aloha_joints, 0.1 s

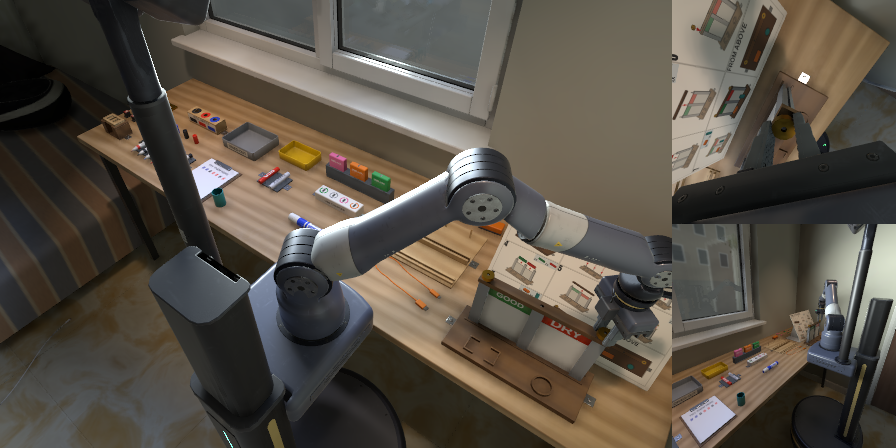R joints 60 57 51 0 72 166, 356 -522 976, 1 0 -100, -72 -69 0, 25. Torso joints 554. Base. Camera -342 -417 1792, 54 45 -71, 61 -79 -4
[1.056, 0.992, 0.896, 0.004, 1.248, 2.889, 0.23, 0.554, 0.000, 0.000, 0.000]

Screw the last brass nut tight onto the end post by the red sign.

[1.056, 0.994, 0.894, 0.006, 1.251, 2.508, 0.37, 0.554, 0.000, 0.000, 0.000]
